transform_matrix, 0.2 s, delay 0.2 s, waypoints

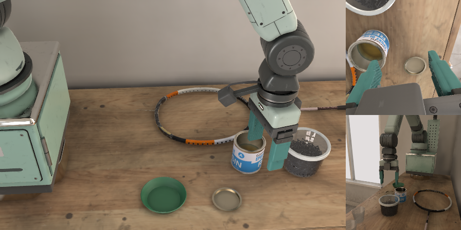R 500 -85 111, 0 0 -100, 23 -97 0, 74. Camera 289 -619 642, 5 77 -64, 100 -6 0
matrix: 0.974 0.226 0.001 0.500 0.226 -0.974 -0.003 -0.085 0.000 0.003 -1.000 0.111; gripper: 0.074

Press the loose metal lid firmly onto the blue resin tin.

matrix: 0.975 0.221 -0.002 0.440 0.221 -0.975 0.002 -0.116 -0.001 -0.002 -1.000 0.054
